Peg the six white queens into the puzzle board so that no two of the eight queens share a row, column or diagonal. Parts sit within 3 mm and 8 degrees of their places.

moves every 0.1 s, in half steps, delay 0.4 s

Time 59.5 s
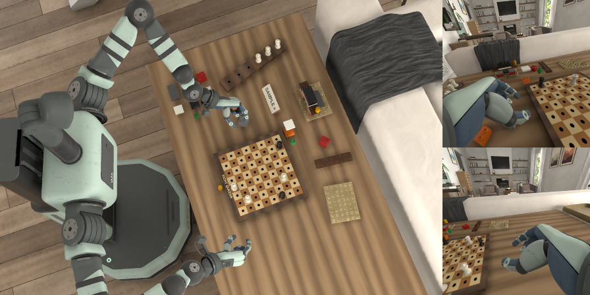C571 R475926321521564574596500473018t513518604i513561605m505536562r492533555e386882248 L472941428536575445416500446017t512481604i513439605m505463562r491467555e397861483

L509500611501466498500e475514519
L510500609501468498500e477516518
L508500608500472500500
L508502604500478500500
L508504591500488500500
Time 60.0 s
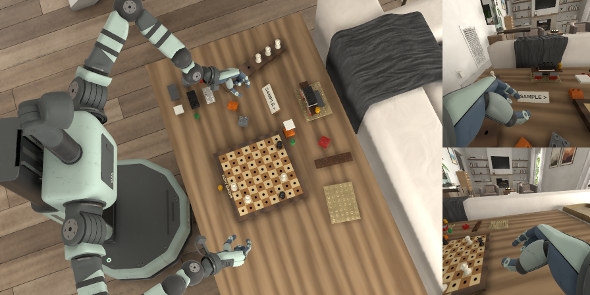C571 R475926321521564574596500473018t513518604i513561605m505536562r492533555e386882249 L475941457553575460440500420017t512481604i513439605m505463562r491467555e389863489

L507508580
L505512561
L501516542
L501516522
L499512508
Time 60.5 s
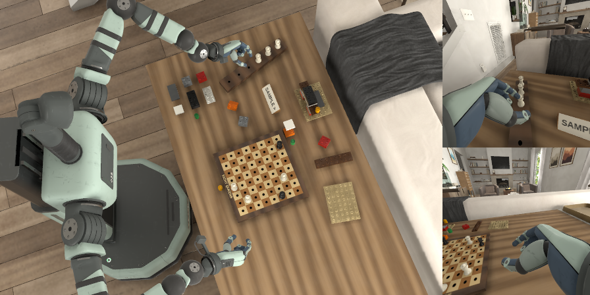C571 R475926321521565574596500473018t513518604i513561605m505536562r492533555e386881248 L479942484560575470456499410017t512481604i513439605m505463562r491467555e383867493

L499508502
hold
L498500499
hold
hold
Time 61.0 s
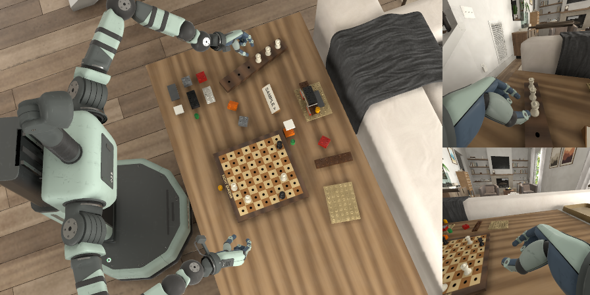C571 R475926321521565573596500473018t513518604i513561605m505536562r492533555e386881248 L479946493559575470456499410017t512481604i513439605m505463562r491467555e384870493

hold
hold
L499498497
hold
hold
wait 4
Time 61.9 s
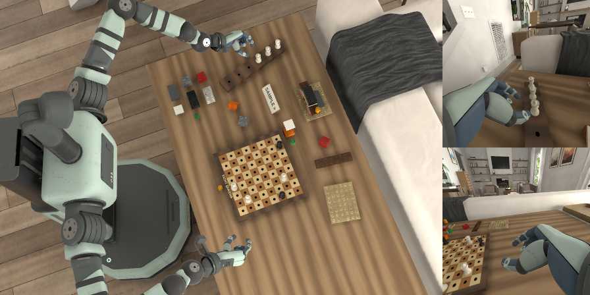C571 R475926321521565573596500473018t513518604i513561605m505536562r492533555e386881248 L480947492560575470456499410017t512481604i513439605m505463562r491467555e384870493

hold
hold
L511508493
L524520485
L529524482
L524520485
L516512489
L508506494
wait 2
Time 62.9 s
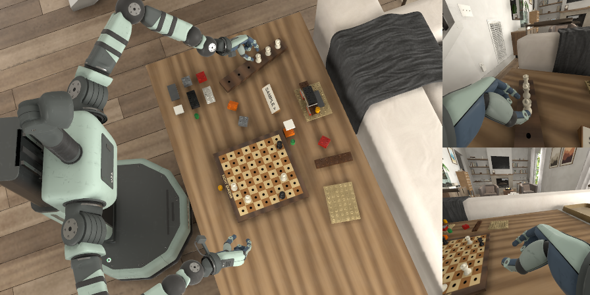C571 R475926321521565573596500473018t513518604i513561605m505536562r492533555e386881249 L485952490559575471456499410017t512481604i513439605m505463562r491467555e392870489

Lt500499500i500501500
Lt500495500i500504500
hold
Lt500496500i500505500
Lt500496500i500505500
Li500505500
Lt500497500i500505500
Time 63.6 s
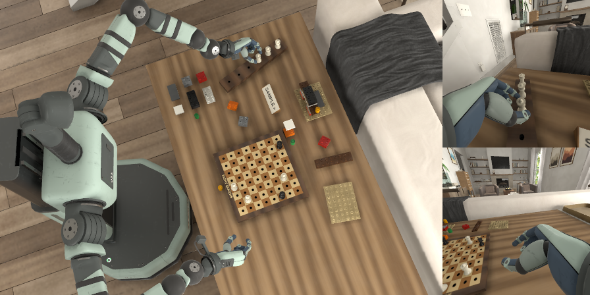C571 R475926321521565574596500473018t513518604i513561605m505536562r492533555e386881248 L486953489560575471456499410014t512479604i513441605m505463562r491467555e394871488

Lt500496500i500505500
Lt500499500i500502500
Lt501495498i501506498m500500499r500500499
L498500499t501491497i502510496m500500497r500500497
Lt501490497
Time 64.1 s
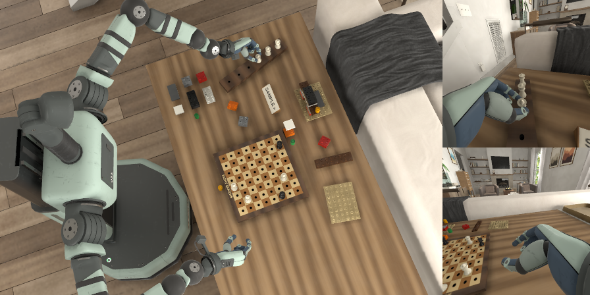C571 R475926321521565573596500473018t513518604i513561605m505536562r492533555e386881248 L486953489560575471456500410007t513475605i513447606m505463562r491467555e394871488

Lt501489497i501510497m500500497
Lm500500497r500500498
Lt501489497r500500498
Lm500500497r500500498
Lt501489497i502511496r500499498
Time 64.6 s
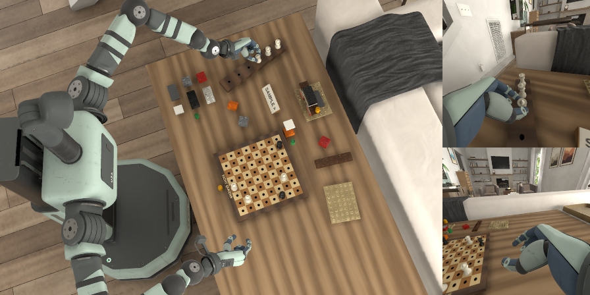C571 R475926321521565573596500473018t513518604i513561605m505536562r492533555e386881249 L486953489560575471456500410005t513474604i513449605m505463560r491467553e394871488

L498496499m500500498r500499498
L498488499m500500498r500499498
L497478501
L497462501m500500498r500499498
L497450495
L494446473
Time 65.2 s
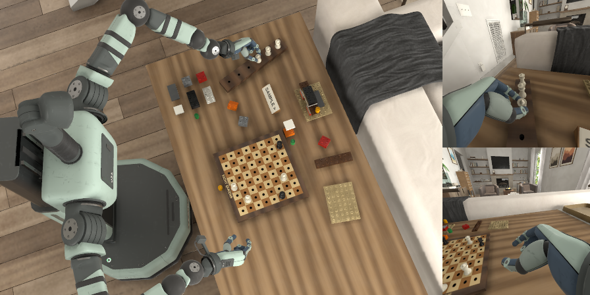C571 R475926321521565573596500473018t513518604i513561605m505536562r492533555e386881248 L486952489559575471456500410005t512473604i513449605m505463556r491466549e394871488

L494446448500504500500
L493460420500512500500
L490478404500516500500
L490492398500520500500e517490487
L491498394500524500500
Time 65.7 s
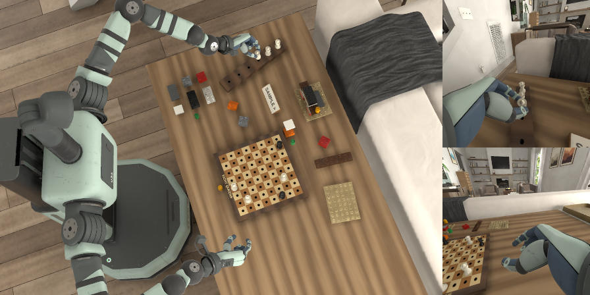C571 R475926321521565573596500473018t513518604i513561605m505536562r492533555e386881248 L486941485559575470456499410005t512473604i513449605m505463553r491464547e390864489

L489500393500528500500
L491500394500530500500
L491500394500530500500
L491498394500530500500
L491498396498532499500
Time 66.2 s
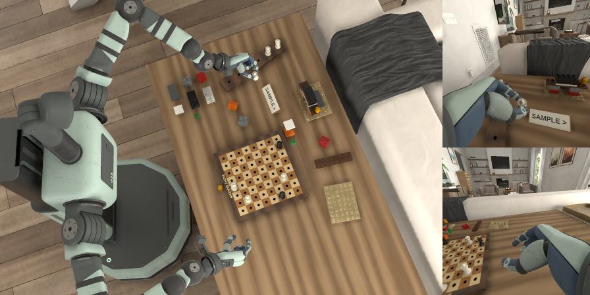C571 R475926321521565573596500473018t513518604i513561605m505536562r492533555e386882248 L484937458553575460440500420005t512473604i513449605m505463553r491464547e394860485

L489498393498532499500
L489500393500530500500e539500465
L490500391500528500500
L490500391500528500500
L489498393498526499500
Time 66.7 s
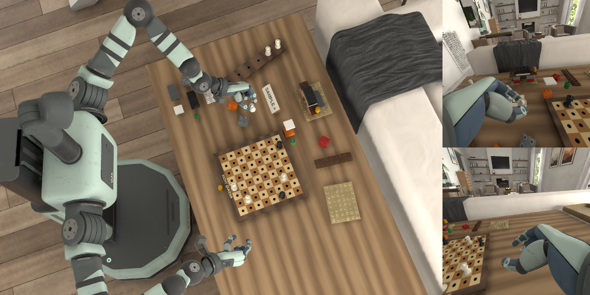C571 R475926321521565574596500473018t513518604i513561605m505536562r492533555e386882248 L481937429540575447420500440005t512473604i513449605m505463553r491464547e403858477

L490502398498520499500
L491506402500516500500
L492518417500510500500
L492528434
L494536460
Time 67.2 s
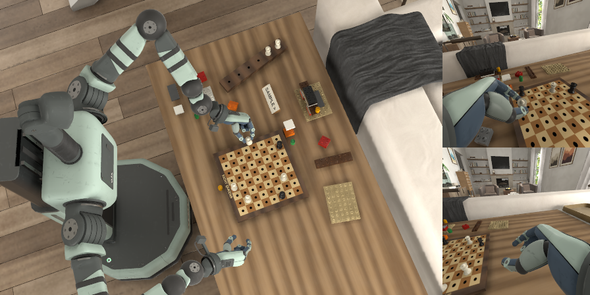C571 R475926320521565574596500473018t513518604i513561605m505536562r492533555e386881248 L478937400526575438408500461005t512473604i513449605m505463553r491464547e414857464

L496536482
L497528497t502488497i501510497m500499499r500499500
L497516501
L497508501
L497504501
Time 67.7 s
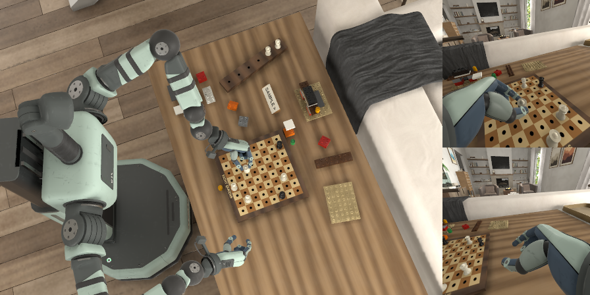C571 R475926320521564574596500473018t513518604i513561605m505536562r492533555e386882248 L477944382522575437406500467005t512473604i513449605m505463553r491464547e423862451

L499502502
hold
hold
L497498501
hold
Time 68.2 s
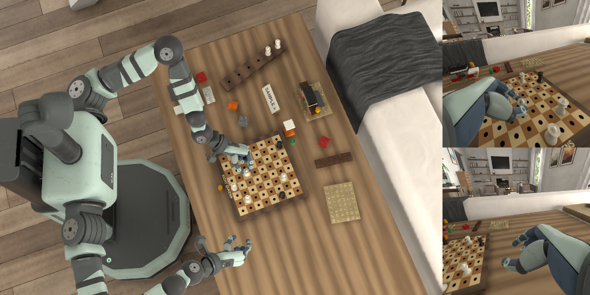C571 R475926320521564574596500473018t513518604i513561605m505536562r492533555e386882248 L477948382522575437406500467005t513472604i513448606m505462552r491464547e424864451

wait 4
L497500501
hold
L496502501
L497504501
L497506501
L497506501
L499504502
L499504502
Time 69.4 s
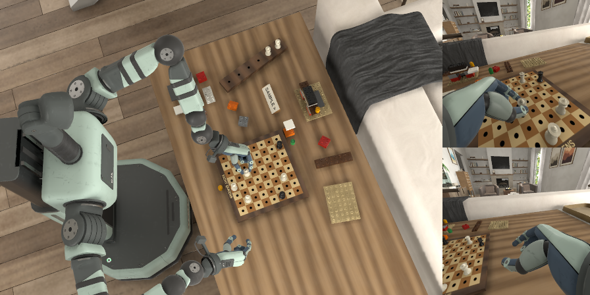C571 R475926320521564574596500473018t513518604i513561605m505536562r492533555e386882248 L476949382522575437406500467005t513472604i513448606m505462552r491464547e424864450

Lt500490497i502512496
hold
hold
hold
hold
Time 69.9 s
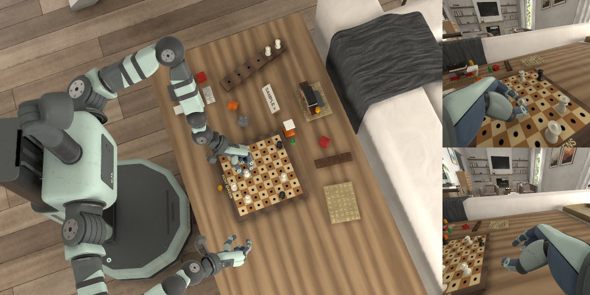C571 R475926320521564574596500473018t513518604i513561605m505536562r492533555e386882248 L476950382522575437406500467005t513472604i513448606m505462552r491464547e425865450

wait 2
L499504504
L499508504
L497510501
L497508501t501492497i502509497
L497504501t500497499i500503499
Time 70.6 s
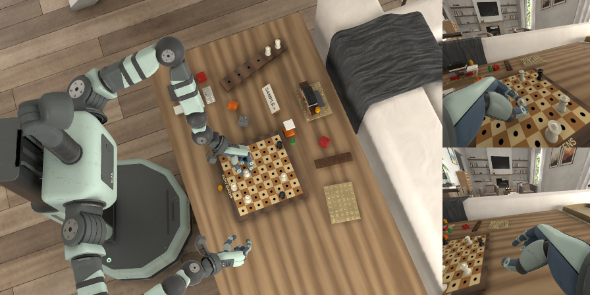C571 R475926320521564574596500473018t513518604i513561605m505536562r492533555e386882248 L476951382522575437406500467005t512473604i513449606m505462552r491464547e425866450

Lt500501500i500499500
L497500501
Lt500501500i500499500
Lt500501500
Lt500503500i500497500
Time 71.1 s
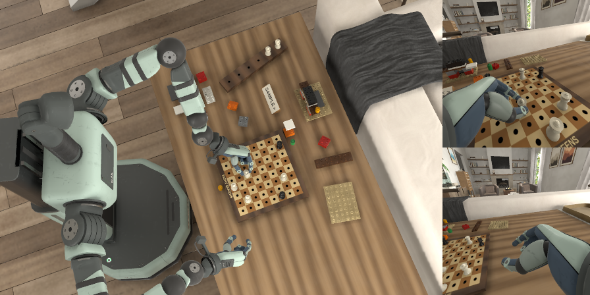C571 R475926320521564574596500473018t513518604i513561605m505536562r492533555e386882248 L476952382522575437406500467006t513473604i513447606m505462552r491464547e425867450

Lt500506500i500494500m500501502r500501502
Lt500507500i500493500m500501504r500502505
Lm500500505r500502505
Li500498500m500500505r500501505
Lm500500505r500501504
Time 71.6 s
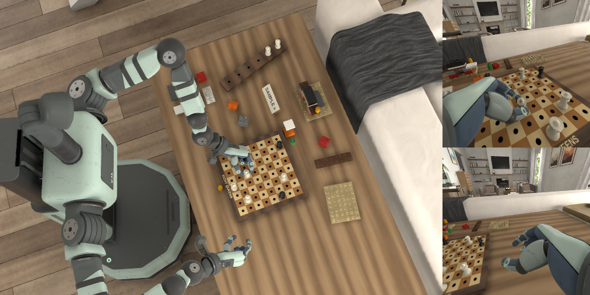C571 R475926320521564574596500473018t513518604i513561605m505536562r492533555e386882248 L476953382522575437406500467011t512477604i513444606m505462553r491464547e425867450

Lm500501504
hold
Lm500500502
hold
hold
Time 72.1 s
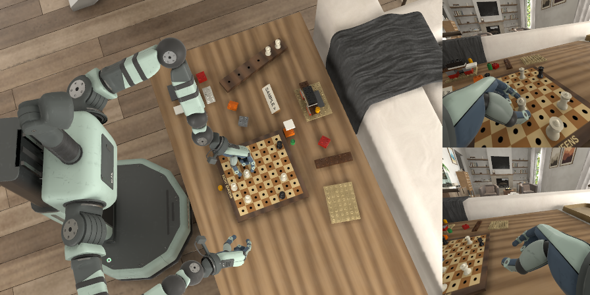C571 R475926320521564574596500473018t513518604i513561605m505536562r492533555e386882248 L476953382522575437406500467018t512482604i513439606m505464561r491467555e425867450

L499486502
L499472504
L499458515e485476520
L500452532e476472534
L503460560500496500500e468476551
L506474584500492500500
L509486600500486500500
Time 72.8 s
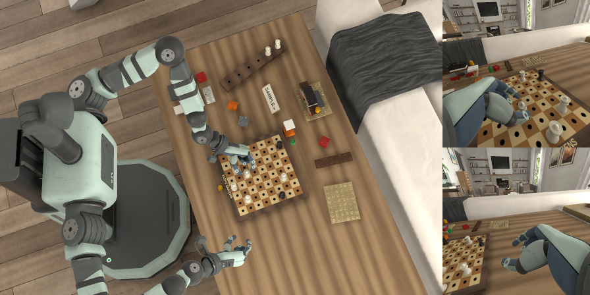C571 R475926320521564574596500473018t513518604i513561605m505536562r492533555e386881248 L477947383522575437406500467018t512482604i513439606m505463562r491467555e423864452

L508494608500482500500
L506498608500478500500
L508498608499476497500
L508498608499474497500
L508500608500472500500
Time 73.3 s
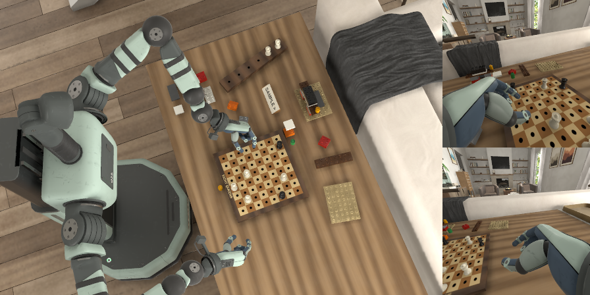C571 R475926321521564574596500473018t513518604i513561605m505536562r492533555e386881249 L479941405528575440409500458018t512482604i513439606m505463562r491467555e413860467

L507500606500470500500
L506500608500468500500e466512533
L508498608501470498500
L509498606501470498500
L507498606500470500500
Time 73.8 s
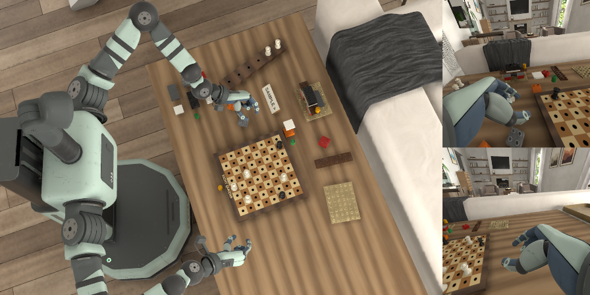C571 R475926321521564574596500473018t513518604i513561605m505536562r492533555e386881248 L482941434542574448422500437018t512482604i513439606m505463562r491467555e402861479

L507498606500472500500
L507498606501474498500
L507498606501478498500
L508500602498482499500
L508502597500484500500
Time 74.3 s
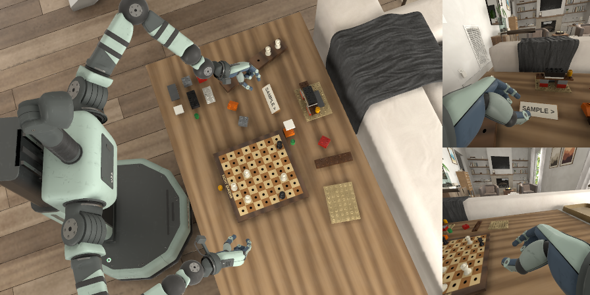C571 R475926321521565574596500473018t513518604i513561605m505536562r492533555e386882248 L485941463555574461442500418018t512482604i513439606m505463562r491467555e394863486

L507506587500490500500
L505508573
L504512558
L501514540
L499516521
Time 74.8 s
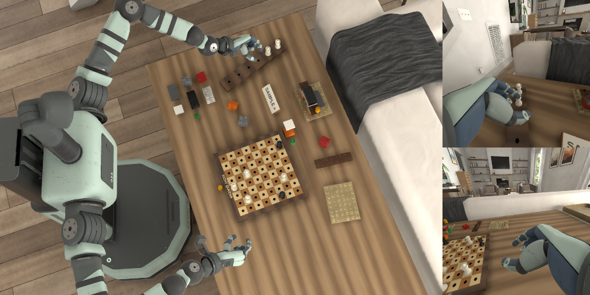C571 R475926321521565574596500473018t513518604i513561605m505536562r492533555e386882248 L488942490561573470456500410018t512482604i513439606m505463562r491467555e390867489

L499514508
L499508502
hold
L498500499
hold
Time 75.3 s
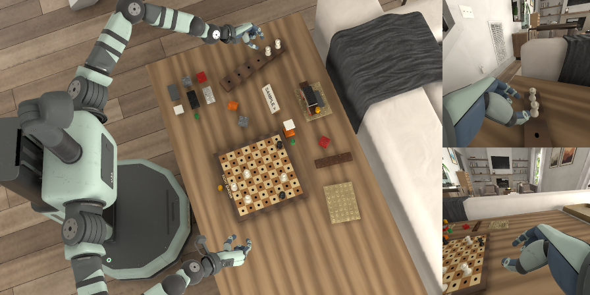C571 R475926321521565573596500473018t513518604i513561605m505536562r492533555e386882249 L488947500561573470456500410018t512482604i513439606m505463562r491467555e391870490

hold
hold
hold
hold
L499498497
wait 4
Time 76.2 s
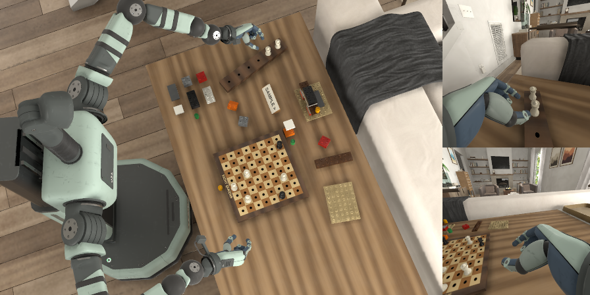C571 R475926321521565573596500473018t513518604i513561605m505536562r492533555e386882248 L488947500561573470456500410018t512482604i513439606m505463562r491467555e391870490

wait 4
L511508493
L524518485
L529522482
L524520485
L516512491
L508506496
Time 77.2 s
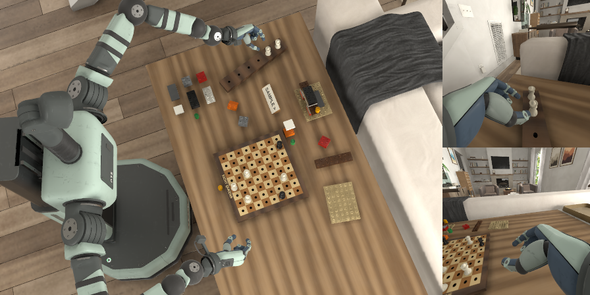C571 R475926321521565573596500473018t513518604i513561605m505536562r492533555e386882248 L491949498561573470456500410018t512482604i513439606m505463562r491467555e395871488

hold
hold
Lt500498500i499503500
Lt500495500i499506500
L498498499i500506500
